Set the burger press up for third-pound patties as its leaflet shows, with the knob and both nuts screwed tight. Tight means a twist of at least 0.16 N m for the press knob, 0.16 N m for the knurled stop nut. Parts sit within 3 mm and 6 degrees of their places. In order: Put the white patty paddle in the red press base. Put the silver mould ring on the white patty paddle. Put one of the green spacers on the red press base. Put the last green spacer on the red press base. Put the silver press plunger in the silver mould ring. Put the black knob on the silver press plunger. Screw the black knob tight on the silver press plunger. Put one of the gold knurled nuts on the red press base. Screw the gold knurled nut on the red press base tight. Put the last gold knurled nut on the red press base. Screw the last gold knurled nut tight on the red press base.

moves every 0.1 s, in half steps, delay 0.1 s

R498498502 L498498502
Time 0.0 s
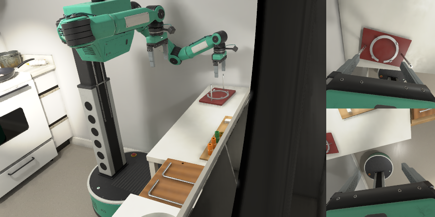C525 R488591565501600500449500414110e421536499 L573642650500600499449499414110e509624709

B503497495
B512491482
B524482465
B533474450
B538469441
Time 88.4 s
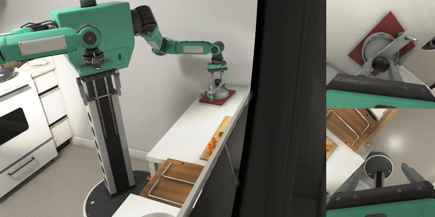C525 R439591470500600500412500452110e348537448 L568657647500600500400500507040e485601690

L498498502498618500500e502498500
L498498502500620502500e504496501
L496498501500620502500e504498501
L498498502500618500500e508480512
L496498501500610500500
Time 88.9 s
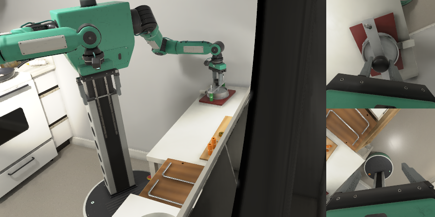C525 R439591471500600500412500452110e348536448 L568657647499600500452500588040e485601690

L498498502500570500500
hold
L498498502502504500500
hold
L498498502502500500515
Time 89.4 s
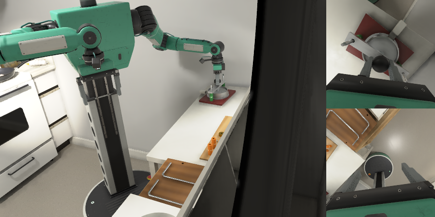C525 R439591471500600500412500452110e348536448 L568657647500600500515501599040e487594694

L496498501500500500511
hold
hold
L500498500500492498500
L500498500500452498500e491532484
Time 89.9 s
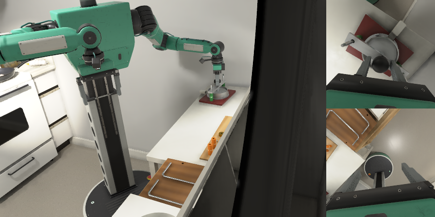C525 R439591471500600500412500452110e348536448 L568657647499600500515500599051e487594694

L498498502502408500500
L496498501500388500500e480566461
L498498500500384498500
L498498500502384498500e485568448
L498498500502386500500
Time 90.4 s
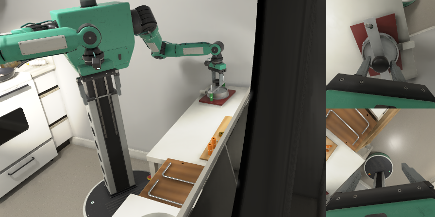C525 R439591471500600500412500452110e348537448 L568657647500600499449500586051e483608686

L498498502500386500500e493540464
L498498502500386500500e498512489
L498498502502384498500e502500500
L498498502502386498500e502500500
L498498500500384500500e502502498
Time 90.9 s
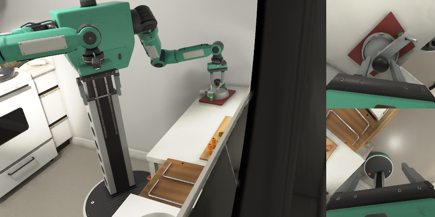C525 R439591471500600500412500452110e348536448 L568657647500600500401500483051e481617678

L498498500500384500500e501504496
L498498502500386498500e501504494
L498498502500384498500e501504496
L498498502500386500500e503502497
L498498502500384500500e502500500
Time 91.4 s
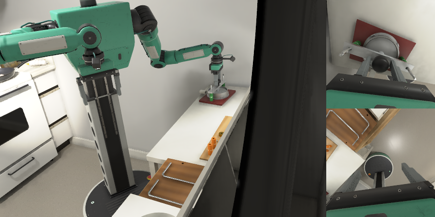C525 R439591470500600500412500452110e348536448 L568657647500600500469500405051e481618677

L498498502500384498500e503496505
L498498500500384498500e503496505
L498498500500386500500e502498500
L498498502500386500500e502500498
L498498502500384498500e501502496
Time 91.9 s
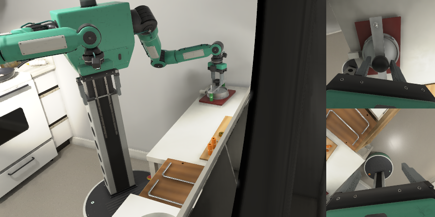C525 R439591470500600500412500452110e348536448 L568657647500600500571500429051e481617678

L498498502500384498500e499506494
L498498502500386498500e502498502
L498498502500384498500e501504494
L498498500500386500500
L498498500500392500500e498552444
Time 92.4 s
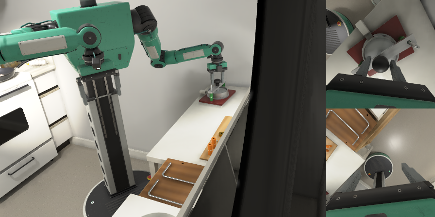C525 R439591471500600500412500452110e348536448 L568657647500600500595500530051e481618677

L498500500500432500500
hold
hold
hold
L498498502500500500460
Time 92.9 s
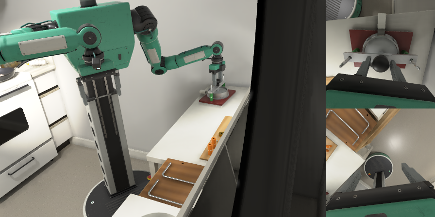C525 R439591470500600500412500452110e348536448 L568657647499600500568501574051e480625669

L498498500500500500460
L498498500500500498460
L498498502500500498490
L498498502500526500490
L498498502502572500490
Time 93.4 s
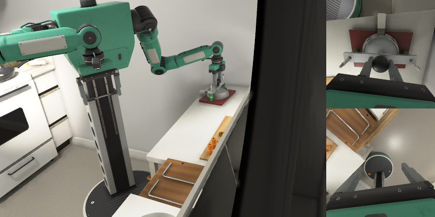C525 R439591470500600500412500452110e348536448 L568657647500600499568501574040e480625669

L498498502500606500500e508438565
L498498502500614500500
L498498502500616500500
L498498502500614502500
L498498502500616502500
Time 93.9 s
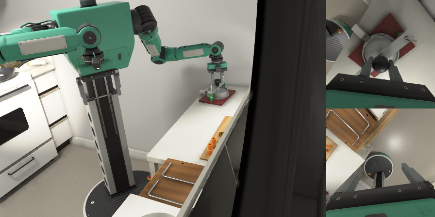C525 R439591471501600500412500452110e348536448 L568657647500600500600500493040e482611683

L498498502498616502500e513460527
L498498502498616502500e505488507
L498498502500616502500e500504498
L498498502500616500500e504496501
L498498502500616500500e503494503
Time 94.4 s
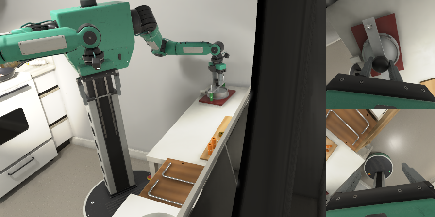C525 R439591470500600500412500452110e348536448 L568657647500600500539500408040e484603689

L498498502500616500500e502502498
L498498502500614502500e501510494
L498498502500614502500e503504497
L498498502500616500500e502498498
L498498502500616500500e503494503
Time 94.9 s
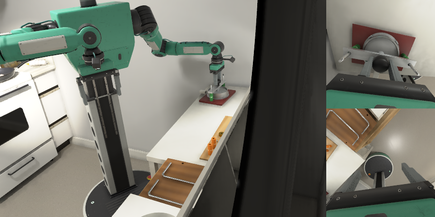C525 R439591471500600500412500452110e348536448 L568658647500600500445500416040e484603689

L498498502500616502500e504498501
L498498502500616502500e500504498
L498498502500614502500e502500500
L496498501498614502500e502498502
L496498501498616502500e502498502
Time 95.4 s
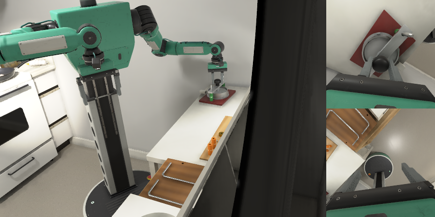C525 R439591470500600500412500452110e348536448 L568658647500600500402500521040e485602689

L496498501500618500500e500500500
L498498502500616500500e501504496
L498498502500616500500e505488505
L498498502500614500500
L498498502500590500500e517456524
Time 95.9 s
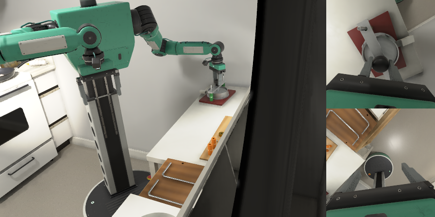C525 R439591470500600500412500452110e348536448 L568658647500600500474500597040e485601690

L496498501500544500500
L498498502502510500500
hold
hold
L496498501500500500514
